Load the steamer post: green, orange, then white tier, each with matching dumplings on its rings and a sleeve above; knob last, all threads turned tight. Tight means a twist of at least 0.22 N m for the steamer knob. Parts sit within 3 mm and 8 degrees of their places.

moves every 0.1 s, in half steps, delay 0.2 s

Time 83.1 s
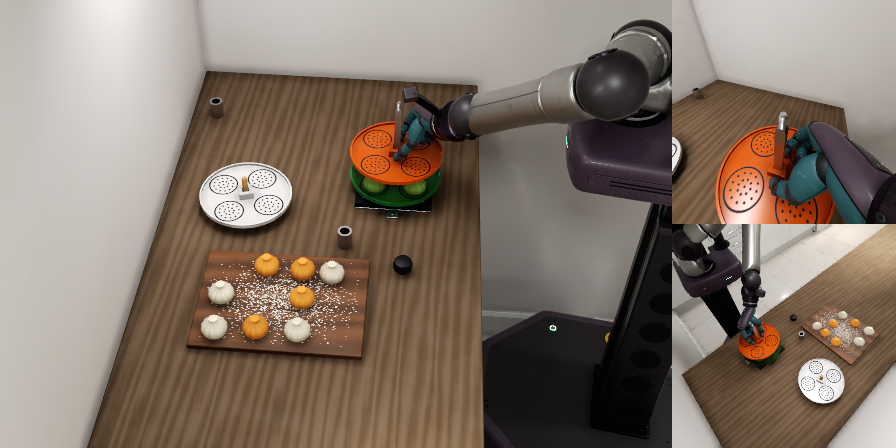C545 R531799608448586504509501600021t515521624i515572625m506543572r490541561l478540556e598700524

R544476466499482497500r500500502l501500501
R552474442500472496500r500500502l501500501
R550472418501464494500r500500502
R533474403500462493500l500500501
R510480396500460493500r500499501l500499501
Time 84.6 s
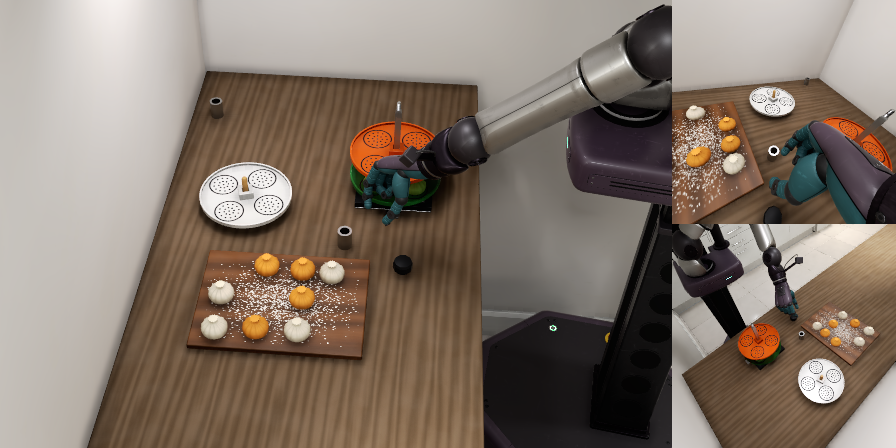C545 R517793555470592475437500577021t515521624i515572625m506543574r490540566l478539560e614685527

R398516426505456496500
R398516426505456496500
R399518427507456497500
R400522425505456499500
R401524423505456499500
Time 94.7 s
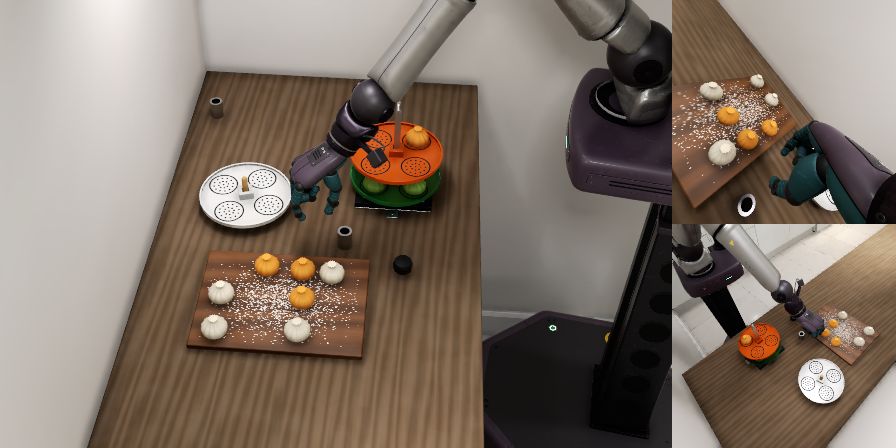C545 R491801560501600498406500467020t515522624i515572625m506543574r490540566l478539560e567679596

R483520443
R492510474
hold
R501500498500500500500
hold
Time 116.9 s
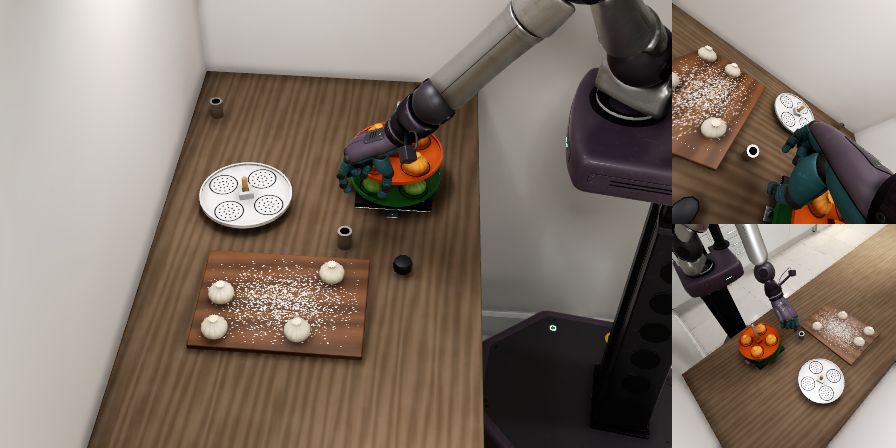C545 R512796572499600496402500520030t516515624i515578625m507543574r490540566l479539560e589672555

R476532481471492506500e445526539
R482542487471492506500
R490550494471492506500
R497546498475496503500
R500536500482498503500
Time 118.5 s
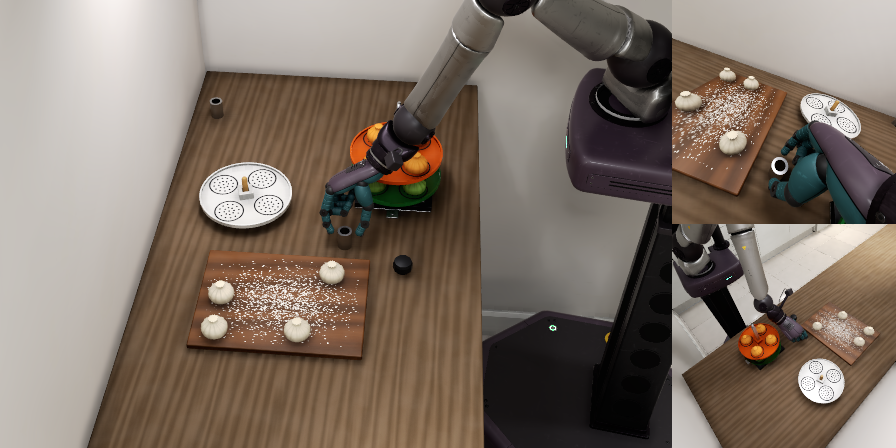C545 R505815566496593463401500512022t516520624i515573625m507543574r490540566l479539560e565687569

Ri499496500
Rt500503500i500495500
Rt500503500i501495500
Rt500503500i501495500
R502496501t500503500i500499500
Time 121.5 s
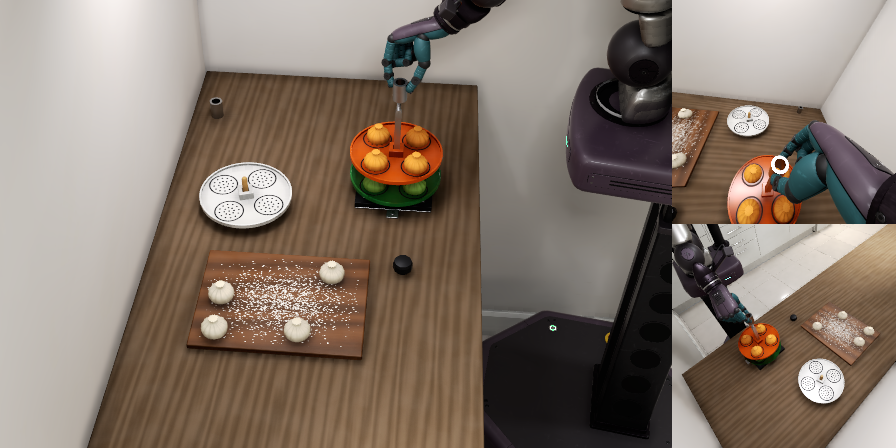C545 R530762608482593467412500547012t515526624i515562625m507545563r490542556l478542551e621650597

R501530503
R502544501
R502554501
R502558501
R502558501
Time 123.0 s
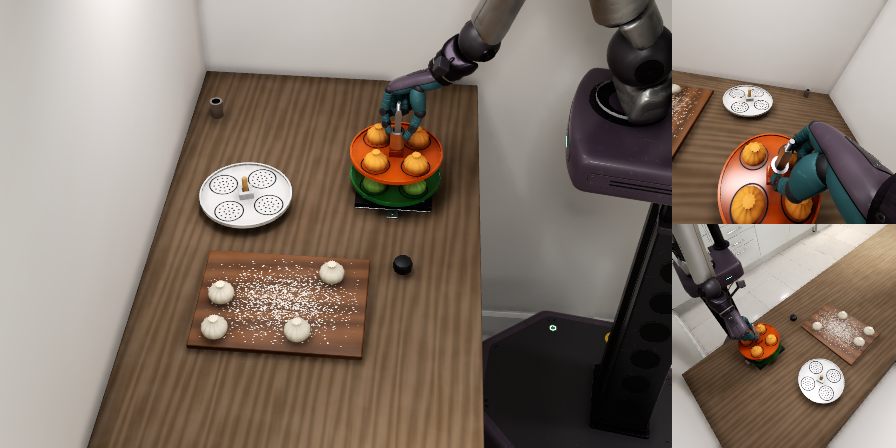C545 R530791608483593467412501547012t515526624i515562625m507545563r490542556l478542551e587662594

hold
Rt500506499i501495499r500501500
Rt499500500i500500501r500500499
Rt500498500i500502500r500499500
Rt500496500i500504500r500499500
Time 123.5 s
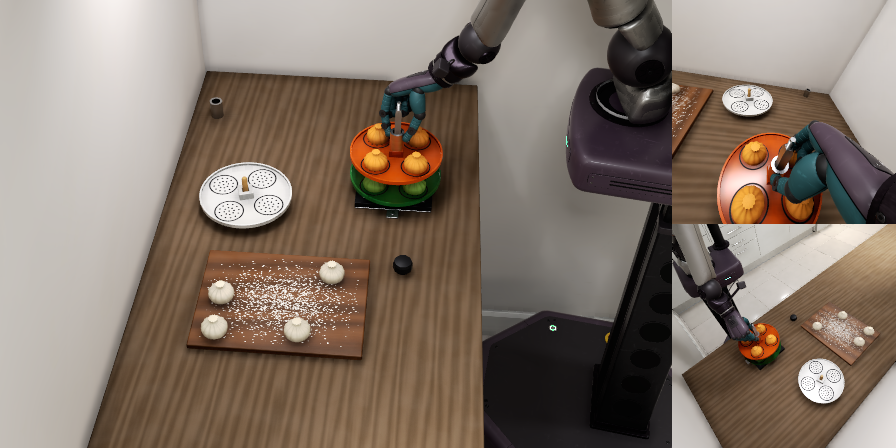C545 R530791608483593467412500547013t516526624i515563625m507545563r490542556l478542551e586662594

Rt500495500i500508499m500500502r500499502l500499501
Rm500499507r500501504l500499503
Rt499500500m499499509r500499505l501498506
Rm499499507
R503494502m500500504r500499506l500499502
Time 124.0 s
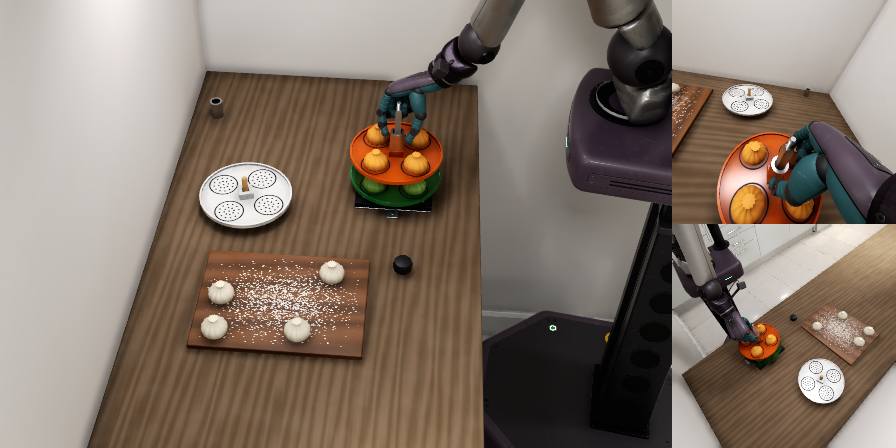C545 R530792608483593467412500547022t515520624i515571625m507544567r490541559l478541553e586663594

R506486506m500500502l500500502
R510480511504500498500m500500502
R516476517511500493500
R524470519521500489500r500500501l500500502
R533464523528500484500
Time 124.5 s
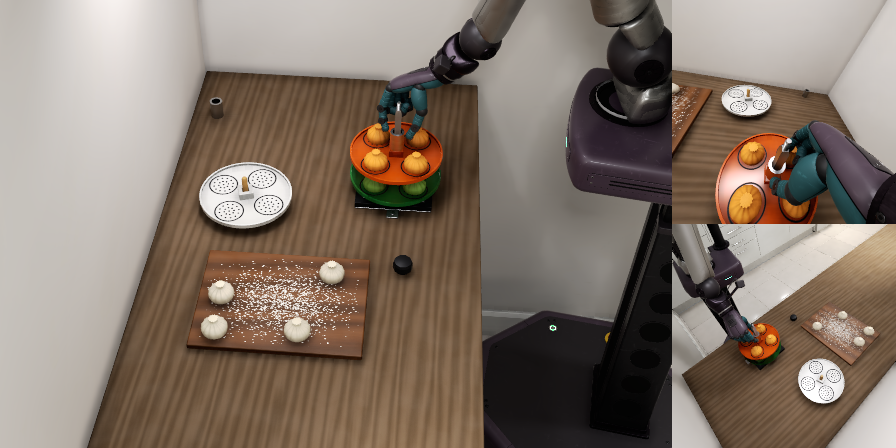C545 R531790610484593468412501547021t515522624i515572625m506543574r490540565l478540558e589661595

R541460521531500484500
R543460514532500482500
R541464506530500485500
R535468496526500485500
R533472488522500487500
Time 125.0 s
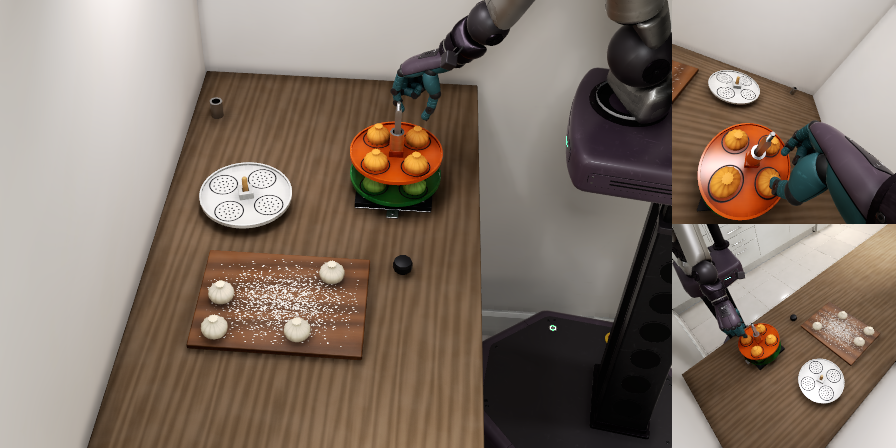C545 R538782615495599489412501547021t515522624i515572625m506543574r490540566l478539559e603655588

R529476480522500487500
R525480475521500489500
R520484468523500489500
R515486460523500489500
R510492452524498487500
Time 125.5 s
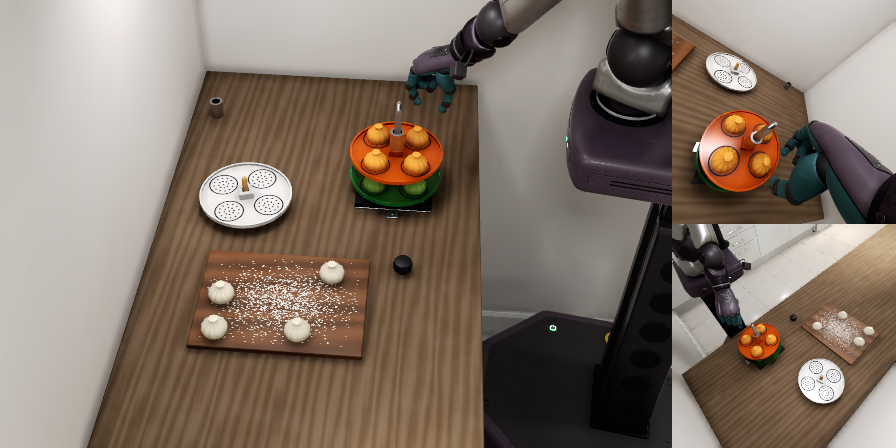C545 R545777612505600507412501547021t515522624i515572625m506543574r490540566l478539559e614655571

R505496449524498487500
R499506452524500487500
R493514454526500488500
R487522457524500487500
R483526462524500487500
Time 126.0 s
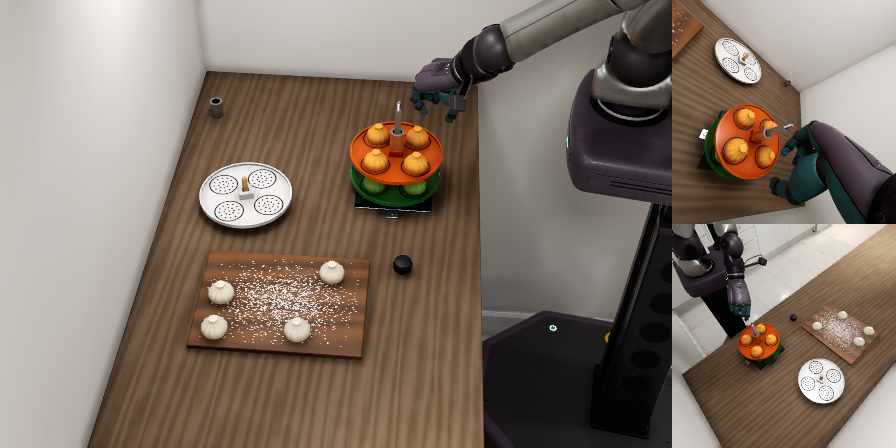C545 R547776602514596526412501547021t515522624i515572625m506543574r490540566l478539559e621663550

R480532471524500487500
R478538479524500487500
R475542487524498487500
R473544495524498487500
R478540501521500489500
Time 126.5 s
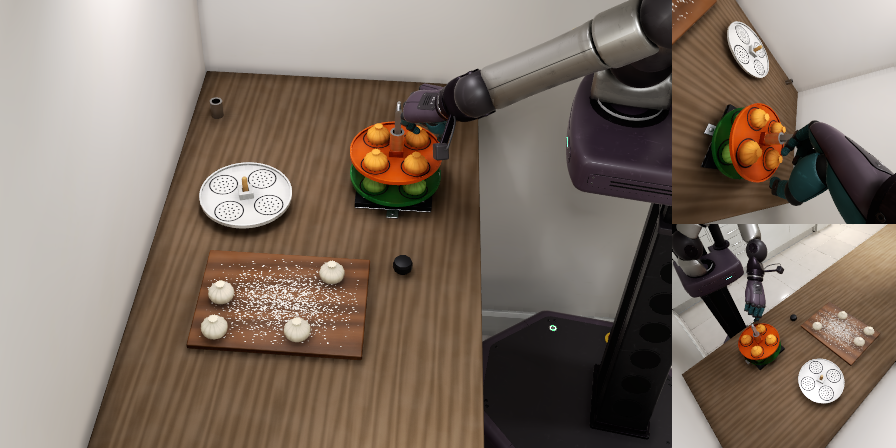C545 R543782595524587544412500547021t515522624i515572625m506543574r490540566l478539559e617677533

R485532505514500492500
R494518506
hold
hold
hold
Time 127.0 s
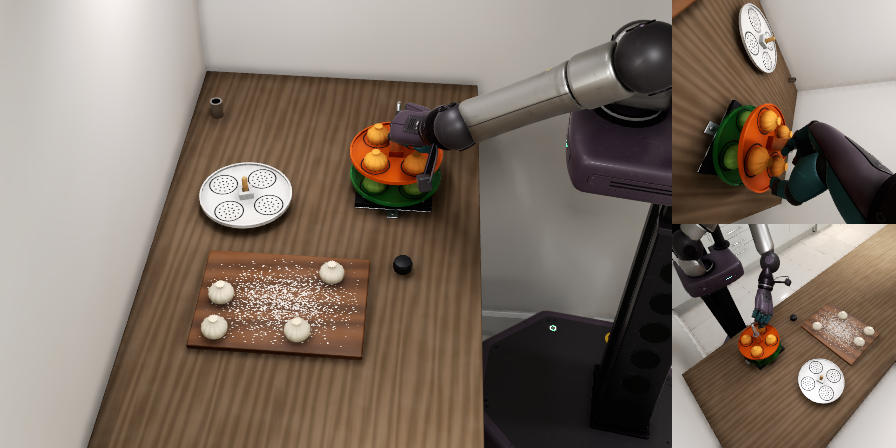C545 R539789595529579554412500547021t515522624i515572625m506543574r490540566l478539559e610689525

R500510500t501505500i500496500
R499520502
R499528502t500504500i500496500
R501528503t500504500i500496500
R503520502i500496500
Rt500503500i500496500
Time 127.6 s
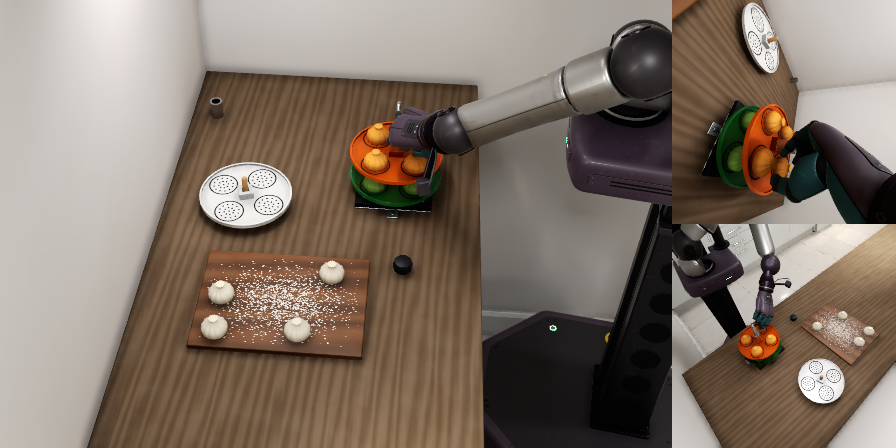C545 R539792595529579554412500547014t515526624i515569625m506543574r490540566l478539559e608692524

R502502501t500504500i500496500
Ri500496500
Rt500504500i500496500
Rt500504500i499500500
R502498501502498501500t500502499i500498499
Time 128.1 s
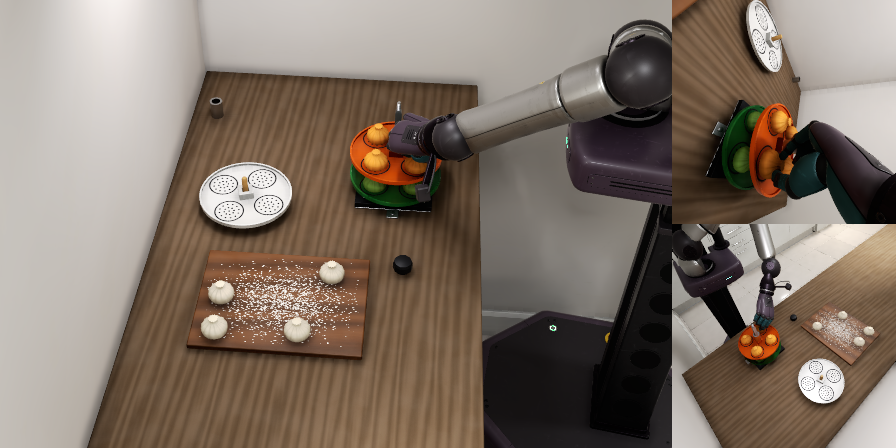C545 R539795595529579554412500547006t515531624i516563625m506543574r490540566l478539559e607694523

R503496502502494501500t500503499i501496499m500500498r500500498l501500498
R502494504500488500500i501494499m500500497r500500497
R504492505500482500500t500503499m500500497r500500497l501500497
R504494505500484500500i500497499m500500497r500500497
R505496503500488500500t500504499i500497499m500500497r500501498l500501498
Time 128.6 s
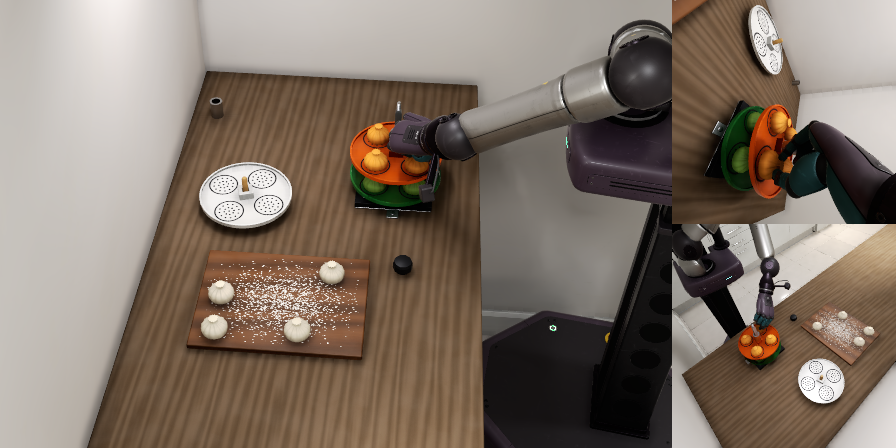C545 R539794596526579556410500543004t515533624i516560625m506543572r490540564l479540558e608694523

Rr500501498
hold
R503498502500498500500
hold
hold
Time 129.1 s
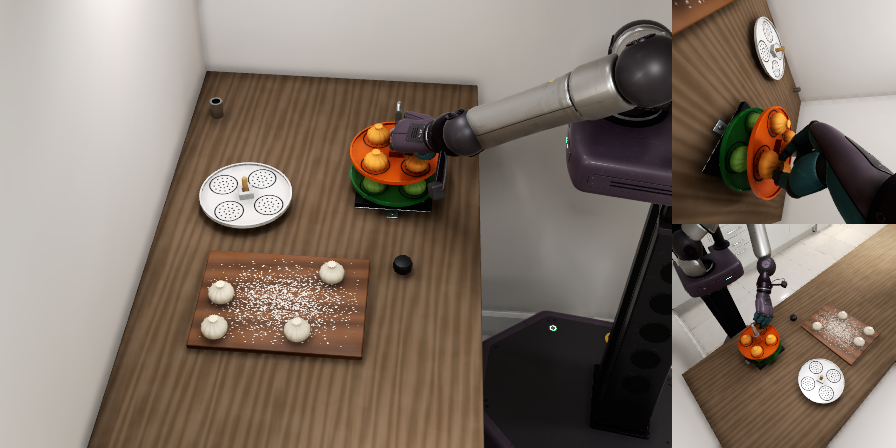C545 R539794596522579558407500536003t515533624i516560625m506543569r490541561l479541555e610693523

R500500500
R497502501
hold
hold
R502500501
hold
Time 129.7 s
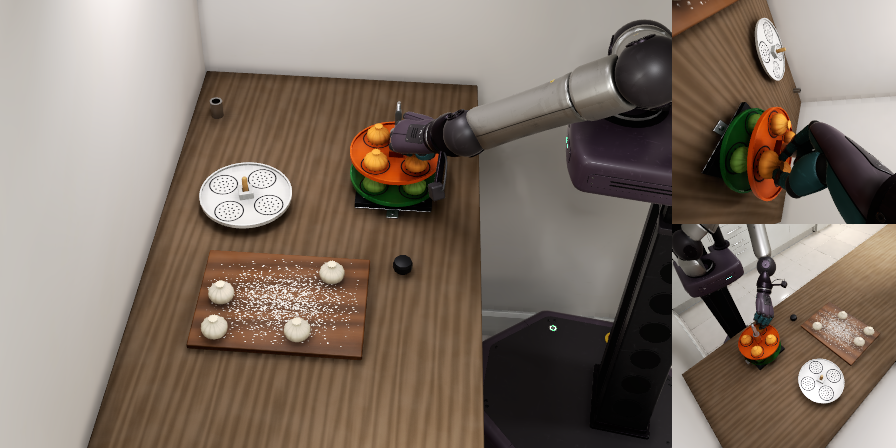C545 R538794596522579558407500536003t515534624i516560625m506543569r490541561l479541555e610694523

hold
R502500501t500502500i500499500
R502502501t500499500i500500501
Rt500498500i500502500
R502498501t500496500i500504500
R502488501t500490500i500511499m500500502r500500501l500500501
R500480500497502501500t500484500i499516500r500500502l500499502
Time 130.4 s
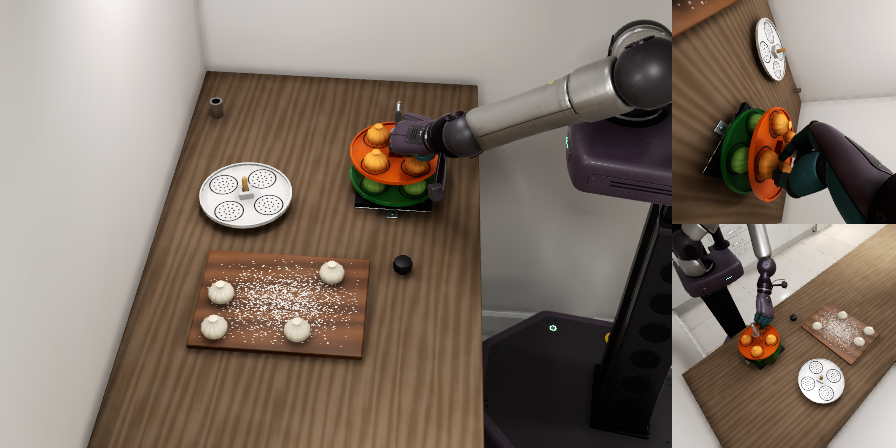C545 R538794596522579558407500536004t515532624i516561626m506543568r490541561l479541555e610694522

R491474495493506503500m500499503r500499503l500498503
R482472487487512506500m500500504r500500502
R468468476480518509500r500500502l500500502
R457468467477522511500r500500502
R451472470477522511500
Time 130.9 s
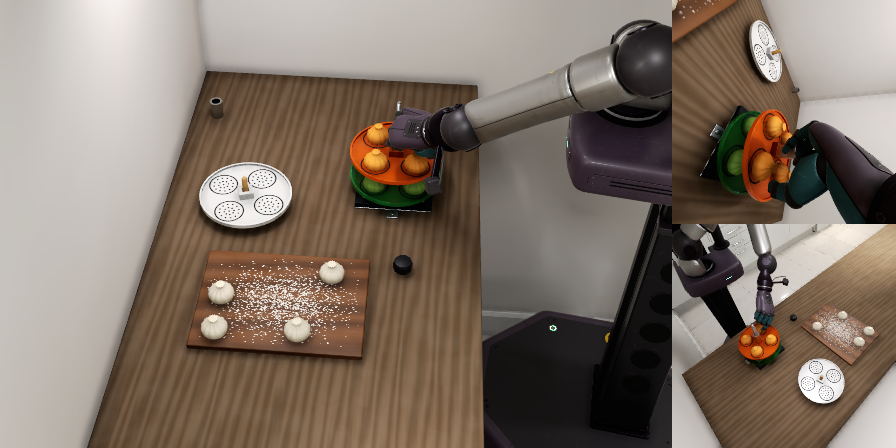C545 R537791594523581554408500539028t515516624i515577625m506543572r490540564l478539558e610689525

R448482478478520513500l501500501
R441492490477522514500
R432500496475524518500
R422508504472526518500
R421512510473528521500
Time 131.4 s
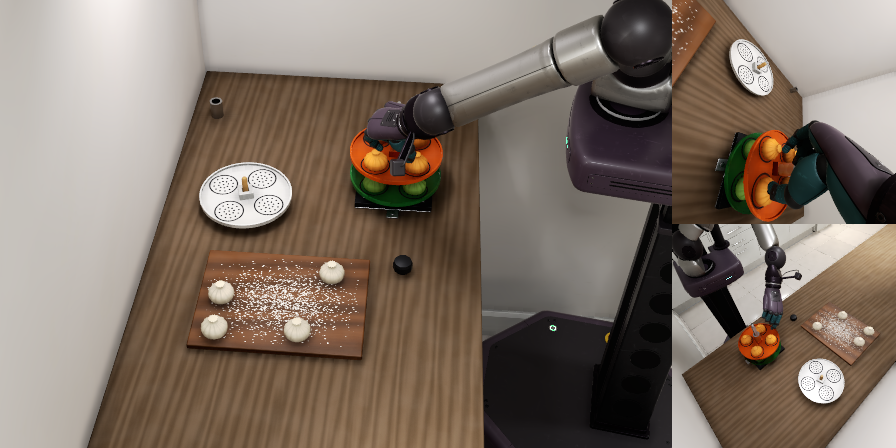C545 R526786588522591536415500553030t515515624i515578625m506543574r490540566l479539560e604683533

R420516512472528523500
R422518513474528524500
R422520516475528525500
R424520517477528526500
R424520517478528529500
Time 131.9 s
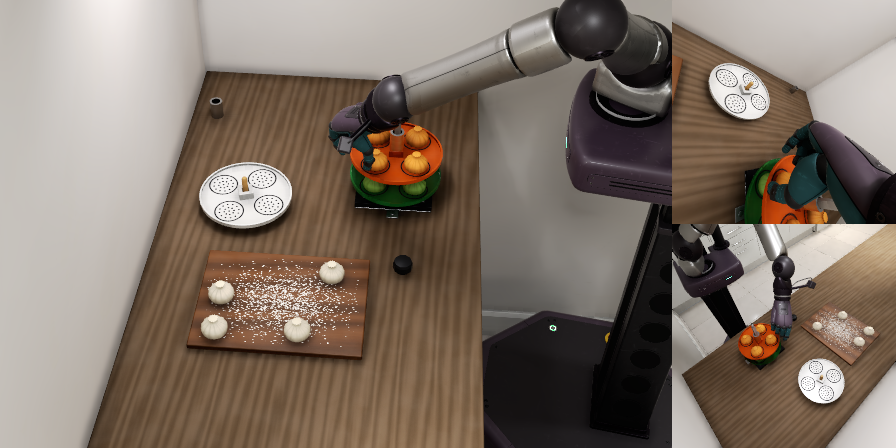C545 R507790588512599512429500570030t515515624i515578625m506543574r490540566l479539560e589685539

R424520517480528530500
R425520515480528530500
R423520514481528531500
R423520514483528532500
R423522514486528531500
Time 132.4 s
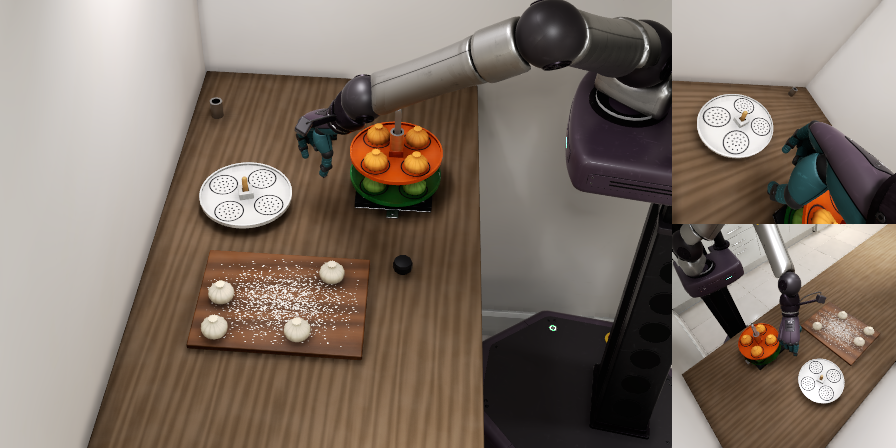C545 R489795591492600495446500584030t515515624i515578625m506543574r490540566l479539560e577693543

R424522512486528531500
R427522512487528532500
R430522511487528532500
R434520509491524530500
R446518507494518522500
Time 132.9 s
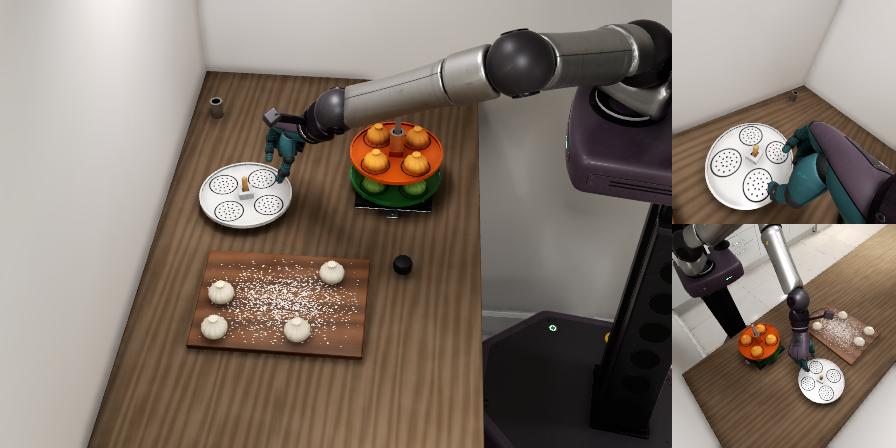C545 R470800593467594488466500594030t515515624i515578625m506543574r490540566l479539560e569707543

R462514505496510514500
R481506505
hold
R501498503
hold
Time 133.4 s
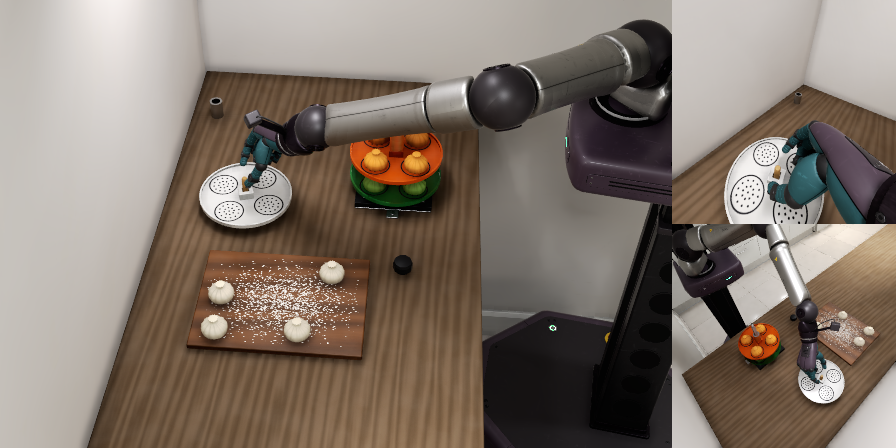C545 R458803594452587488478501598030t515515624i515578625m506543574r490540566l479539560e564720543

hold
R502508501t500505500i500495500
R503520502502502501500
R503542502i500495500
R502556501t500504500i500495500
R502552501i500495500
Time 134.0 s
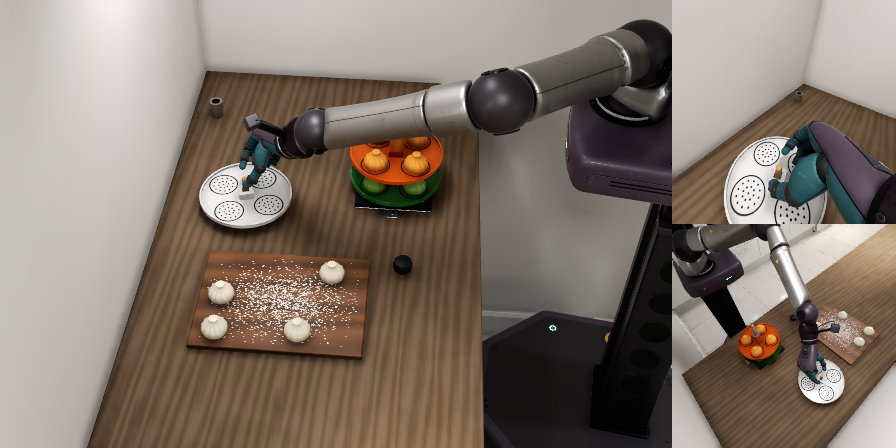C545 R458806595451587489478500598024t515519624i515574625m506543574r490540566l479539560e564722543

R503540502t500503500i500495500
R503520502t500503500i500495500
Rt499504500i500495500
Ri500494500
Rt500504500i501494500
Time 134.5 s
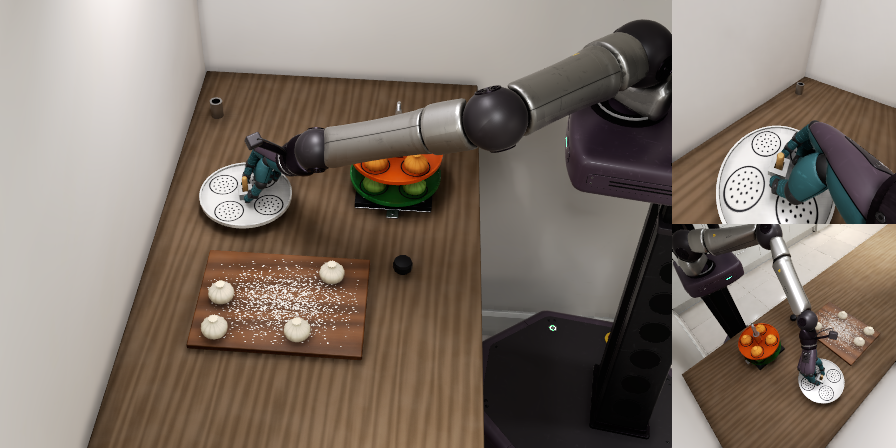C545 R458815595451587490479500598016t515524624i515567626m507543574r490540566l479539560e563730542

Rt500504499i501494498
Rt501513497i502488496m500500498r500500498l500500498
Rt502519495i503483494m500500497r500500497
R502496501t500512497i501490497m500500497l501500497
R502484501t500509498i501492497m500500497r500500497
R502464501m500500497r500500497l501500497
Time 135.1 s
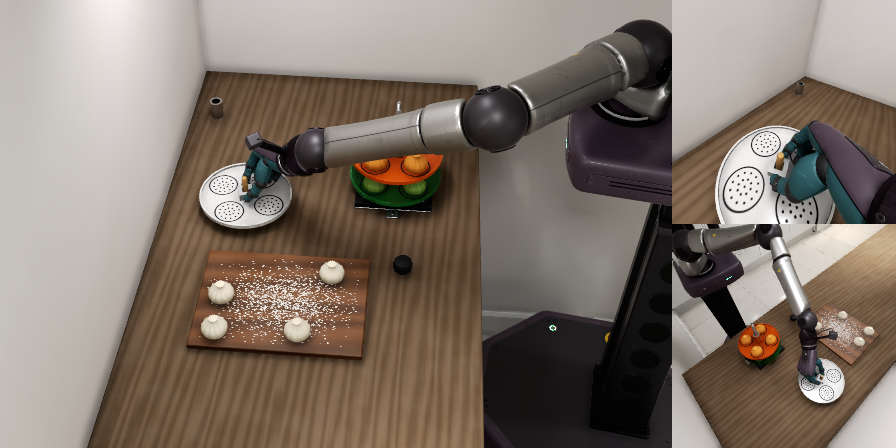C545 R458815595451587490479500598012t516526624i516563625m507543572r490540564l479539558e563730542

R502434501i501490497m500500497r500500497
R504412500t502512497i502488497m500500497r500500497l500500498
R509416501t502514497i502486496m500500497r500500497l500500498
R518432502t502516496i502484495m500500497l500500498
R541444502500504500500t503518495i503482494m500500497r499501498l500501498
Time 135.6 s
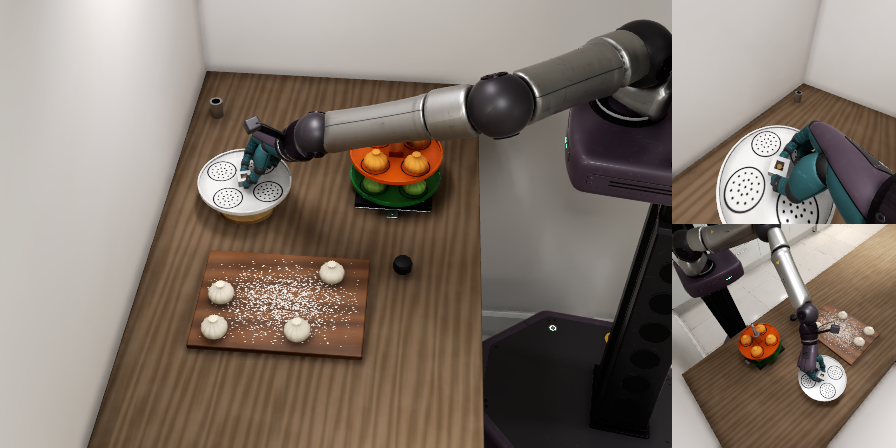C545 R458804595451586490479500598013t515526624i515564625m507544567r491540560l479539554e564723542

R567442501500508500500t503520494i504480493m500501498
R592432502500512500500m500501498
R606424504500512500500r500501499l500501499
R610418508500514500500
R610414511500514500500
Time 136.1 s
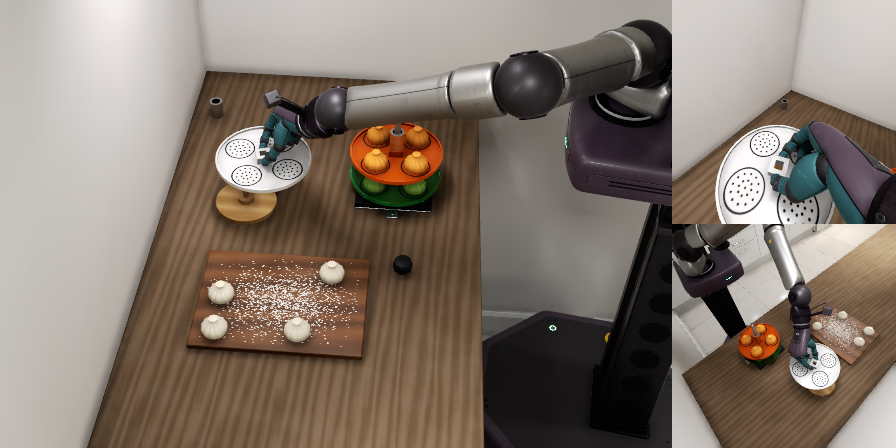C545 R470790595450586492483500599012t515526624i517564625m507545563r490541557l479540552e572710537

R608412515500514500500r500502499l500501499
R608412519500514500500
R610418527498514499500
R614428532498514499500
R620448538500514500500
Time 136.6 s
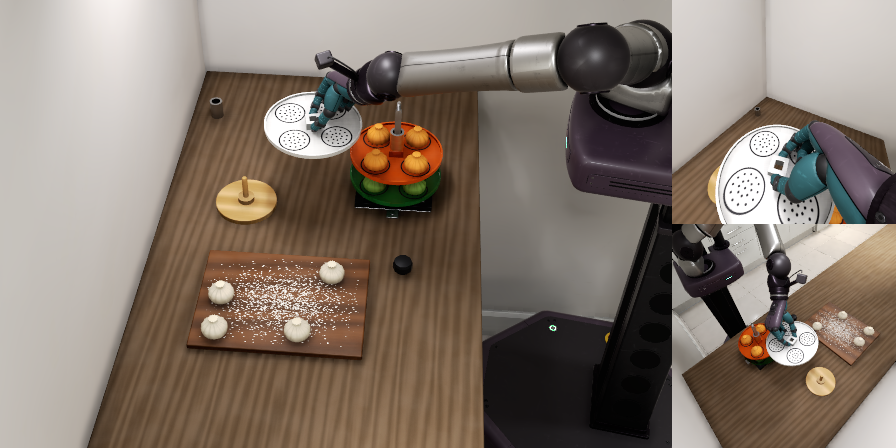C545 R494772598450586497494500600012t515526624i517564625m507545563r490543556l478542551e592694531

R624470538500514500500
R626494535500512500500
R619510531500512500500t504520494i501480493
R594518522
R564516514501506498500
